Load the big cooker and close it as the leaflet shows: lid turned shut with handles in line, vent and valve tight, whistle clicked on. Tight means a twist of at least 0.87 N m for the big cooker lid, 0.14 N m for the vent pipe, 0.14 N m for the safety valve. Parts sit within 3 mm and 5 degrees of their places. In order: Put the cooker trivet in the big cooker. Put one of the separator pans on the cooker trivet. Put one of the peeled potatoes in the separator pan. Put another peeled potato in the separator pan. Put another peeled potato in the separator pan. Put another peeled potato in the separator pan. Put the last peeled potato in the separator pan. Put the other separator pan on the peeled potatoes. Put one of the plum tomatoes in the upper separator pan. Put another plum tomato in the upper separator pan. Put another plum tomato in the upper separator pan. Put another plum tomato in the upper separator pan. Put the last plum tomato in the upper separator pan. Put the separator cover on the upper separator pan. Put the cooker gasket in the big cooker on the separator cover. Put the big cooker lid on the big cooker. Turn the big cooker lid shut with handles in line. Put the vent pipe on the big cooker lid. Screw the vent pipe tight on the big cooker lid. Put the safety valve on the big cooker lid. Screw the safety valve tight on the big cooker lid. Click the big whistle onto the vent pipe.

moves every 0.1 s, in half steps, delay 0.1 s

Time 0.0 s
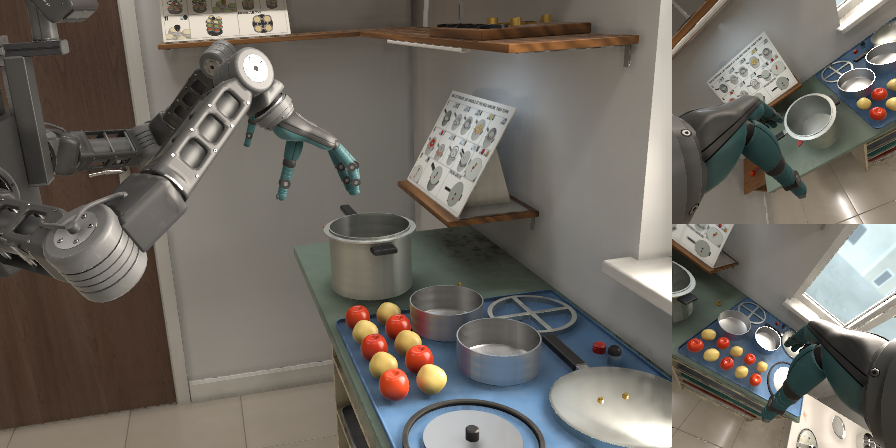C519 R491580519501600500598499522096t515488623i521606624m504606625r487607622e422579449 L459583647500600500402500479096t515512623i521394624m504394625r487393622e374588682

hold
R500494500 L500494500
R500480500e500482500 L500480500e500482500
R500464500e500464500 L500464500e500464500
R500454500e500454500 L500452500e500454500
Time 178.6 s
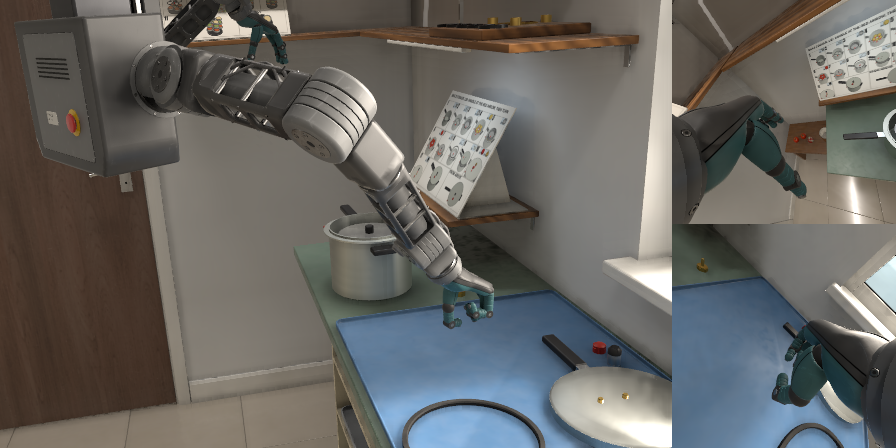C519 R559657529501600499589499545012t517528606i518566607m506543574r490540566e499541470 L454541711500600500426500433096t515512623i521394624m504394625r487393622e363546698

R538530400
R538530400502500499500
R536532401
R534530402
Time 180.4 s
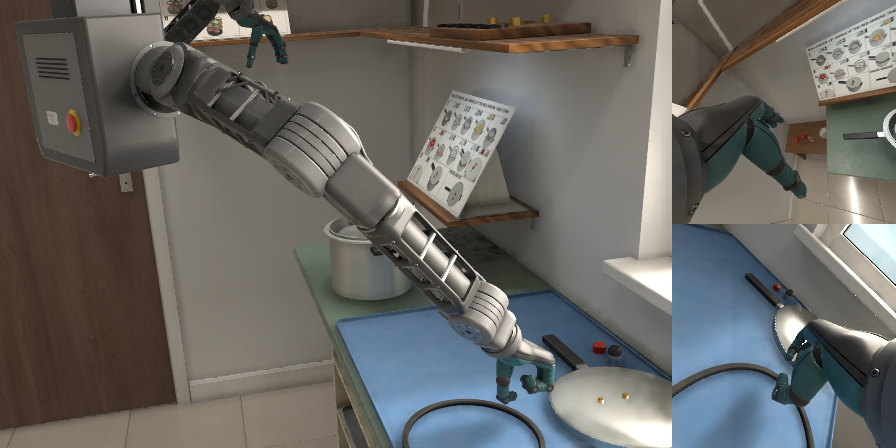C519 R572668492501600500589499546012t517528606i518566607m506543574r490540566e493553467 L454541711500600500426500433096t515512623i521394624m504394625r487393622e363546698

R507538501
R506546503
R504544502
R503538501498502501500
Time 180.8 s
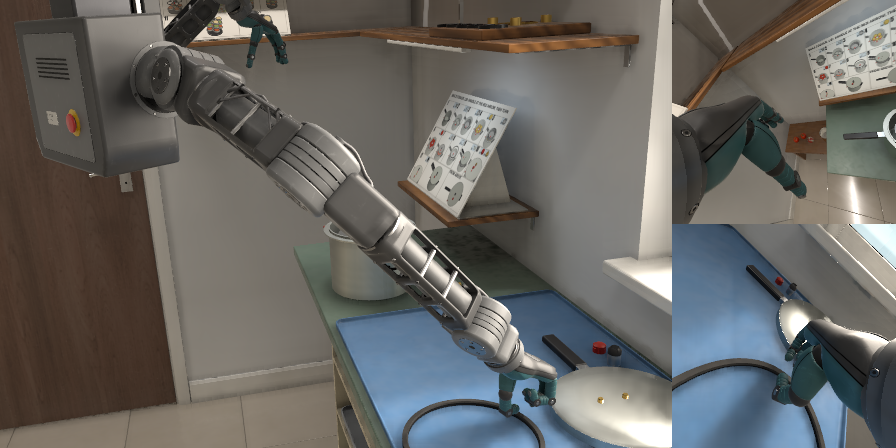C519 R573676492500600500589499546012t517528606i518566607m506543574r490540566e492561469 L453541712499600500426500433096t515512623i521394624m504394625r487393622e363546698

R500530500
R502516499500500500500e492524507
hold
hold
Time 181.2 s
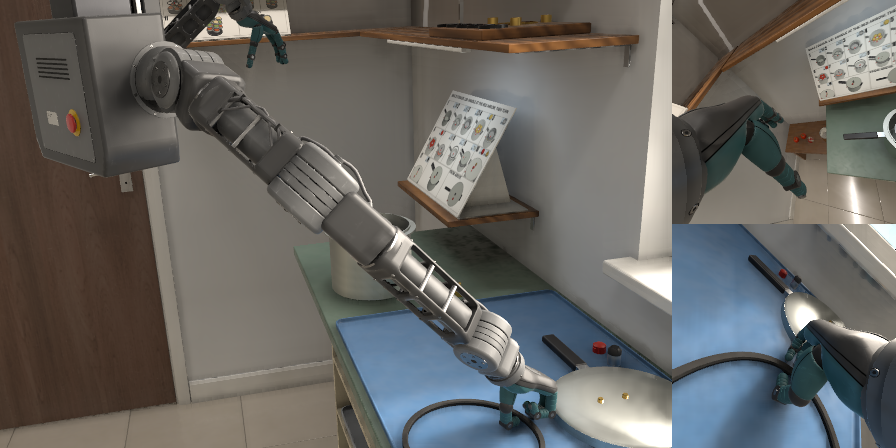C519 R573681492500600500589500545012t517528606i518566607m506543574r490540566e491568472 L453541712499600500426500433096t515512623i521394624m504394625r487393622e363546698

hold
Rt500505500i500496501
hold
Ri500495500
Ri501495500
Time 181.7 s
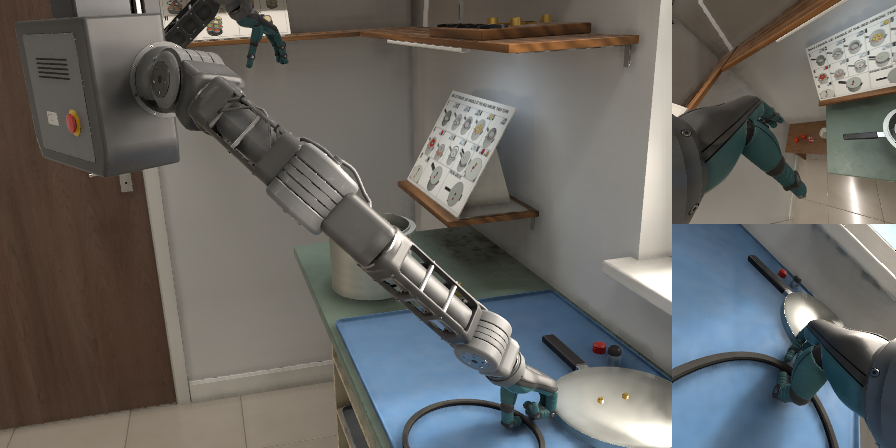C519 R574681492500600500589500545007t517532606i518564608m506543574r490540566e491568472 L454541712500600500426500433096t515512623i521394624m504394625r487393622e363546698

Rt500501500i500495500
R498502501t500501500i500495500
Rt500502500i500495500
Rt500503500i500495500
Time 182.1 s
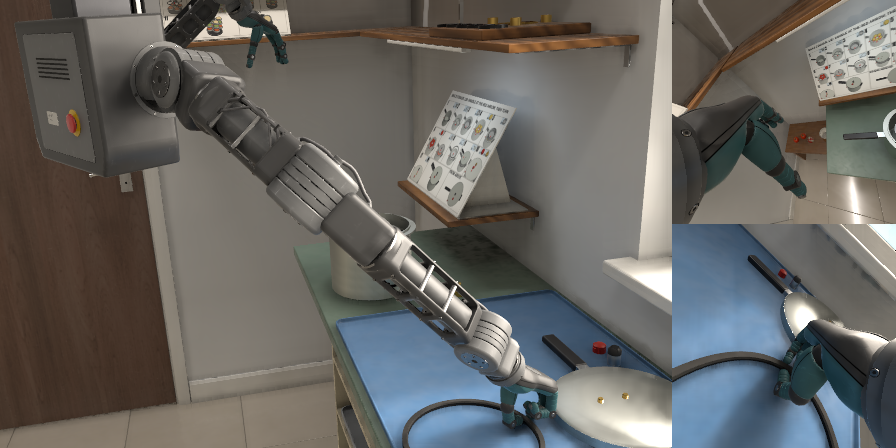C519 R574681492500600500589500545002t517533606i518558608m506543574r490540566e491568472 L454541711500600500426500433096t515512623i521394624m504394625r487393622e363546698

Rt501503500i501495500
Rt500503500i500499500
Rt501501498i501497498
Rt501508495i502491494m500500497r500500498
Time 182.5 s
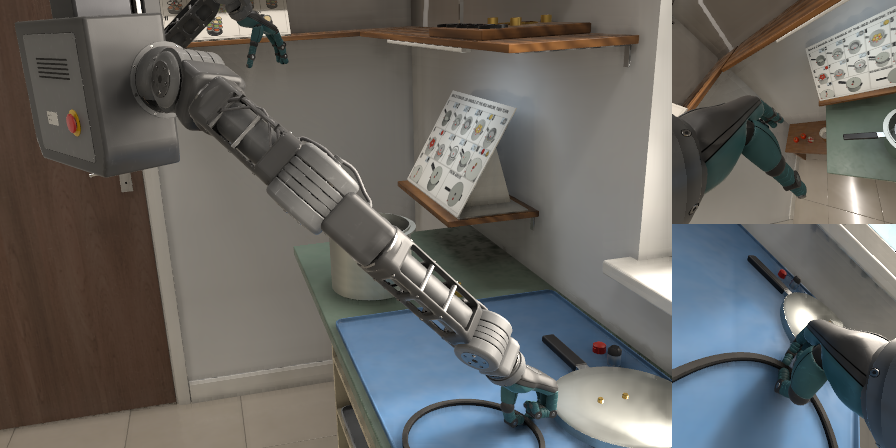C519 R574681492500600500589500545000t517536606i519556608m506543574r490540566e491568472 L454541711500600500426500433096t515512623i521394624m504394625r487393622e363546698

Rt502513491i503485490r500500497
Rt502515491i503484490m500500497r500500497
Rt502516491i503484490m500500497r500500497
Rm500500497r500500497
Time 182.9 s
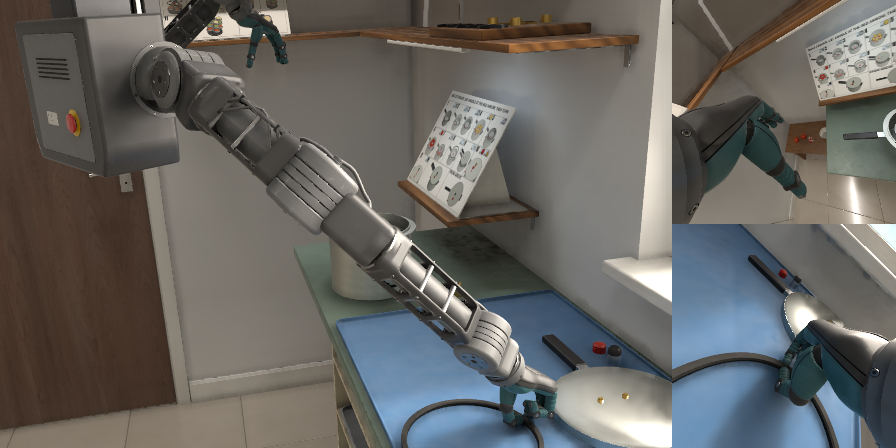C519 R573681492500600500589500545000t518536606i519555607m506543571r490540563e491568472 L454541712500600500426500433096t515512623i521394624m504394625r487393622e363546698

Rm500500497r500500497
Rt502516490m500500497r500500497
hold
R499498498m500500497r500501497
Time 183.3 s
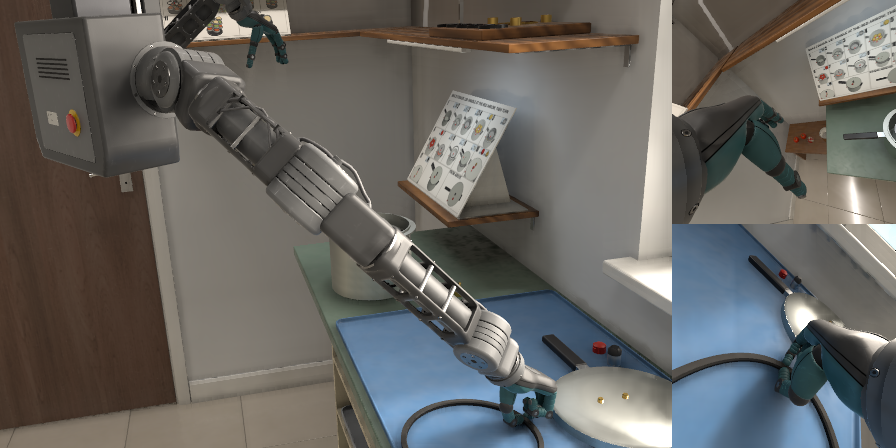C519 R573681492500600500589500546000t518536606i519555608m506543567r490540559e491568472 L454541712500600500426500433096t515512623i521394624m504394625r487393622e363546698

R499476498
R500452500
R503438505m500501498r500501499
R499438514500502500500
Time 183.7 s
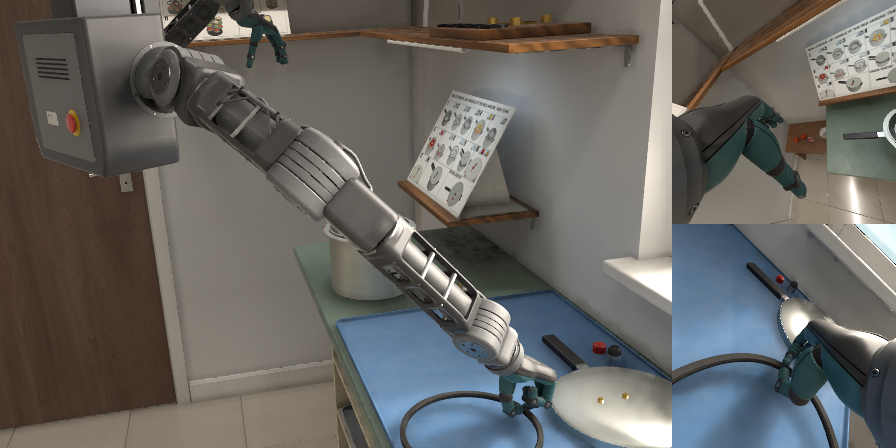C519 R573673492501600500589500545000t518536606i519555608m506544564r490542556e493558469 L454541711500600500426500433096t515512623i521394624m504394625r487393622e363546698

R493442536501504502500
R488446555501506502500
R486456561500508500500
R485468555500508500500
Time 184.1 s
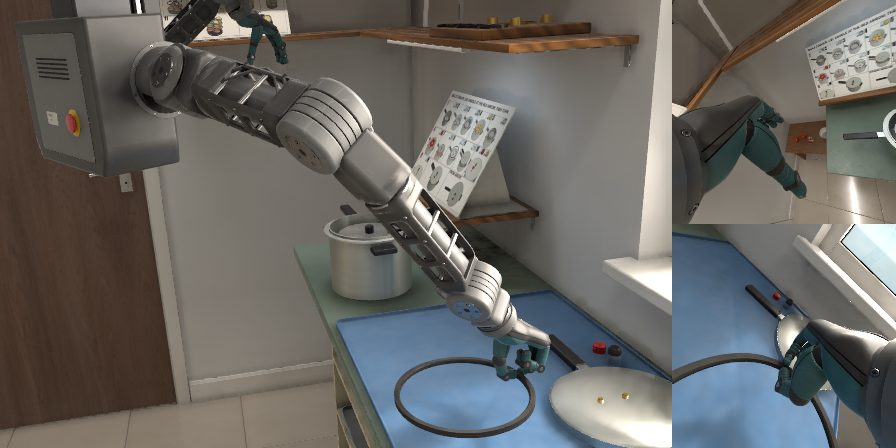C519 R571661503501600500591499541000t518536606i519555608m506544563r490542556e498543469 L454541712500600500426500433096t515512623i521394624m504394625r487393622e363546698

R486474549499508503500
R487470558499510503500
R480462578499512503500e503480501 Le501500502
R477454593501512502500
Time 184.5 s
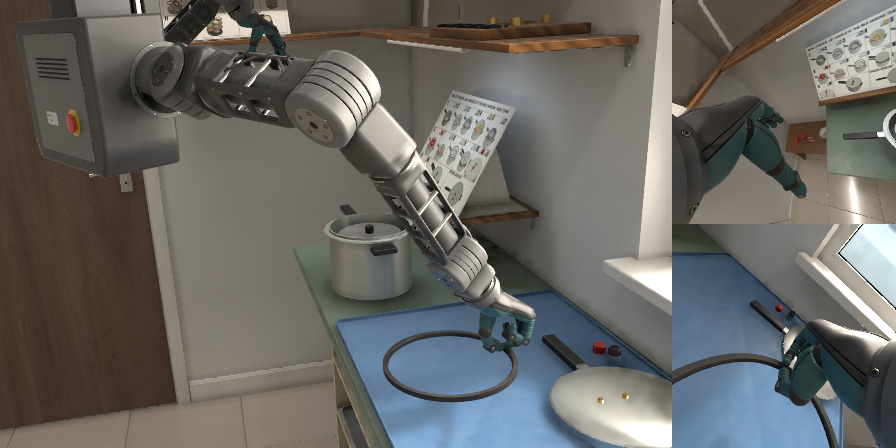C519 R568655515500600500594500535000t518536606i519555608m506544563r490542556e501537471 L454541712499600500426500432096t515512623i521394624m504394625r487393622e363546698

R472448610501514502500
R472452608499514503500
R476454599498514501500
R477452601500514500500
